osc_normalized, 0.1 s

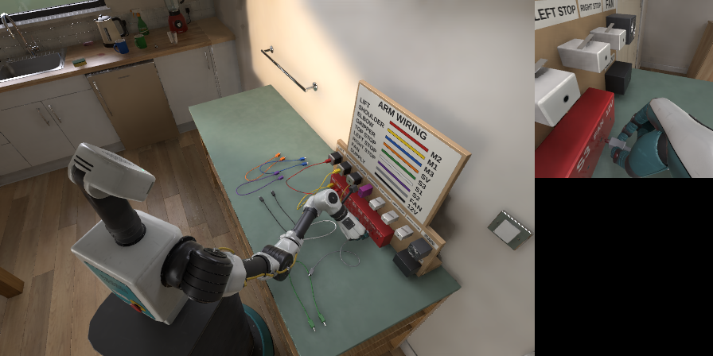R 544 -483 45, 41 -37 -83, -66 -76 1, 1, tips 17 35 124, 16 58 125, 7 45 63, -11 44 55, -22 42 50. Base. Camera -164 -476 1039, 60 35 -72, 45 -89 -6

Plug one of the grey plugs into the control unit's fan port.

[0.012, -0.008, 0.001, 0.000, 0.000, 0.000, 1.00, 0.000, 0.000, 0.000, 0.000, 0.000, 0.000, 0.000, 0.000, 0.000, 0.000, 0.000, 0.000, 0.000, 0.000, 0.000, 0.000, 0.000, 0.000]
